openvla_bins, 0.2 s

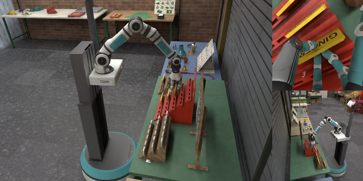R 325 -24 1830, 8 84 54, 97 5 -23, 18, tips 0 -17 146, 109 -35 133, 10 14 147, -10 14 147, -107 -35 134. Base. Camera 1144, -5 -84 -54

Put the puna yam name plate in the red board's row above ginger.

127 117 123 128 128 128 30 128 128 128 128 128 128 128 128 128 128 128 128 126 127 126 128 128 128
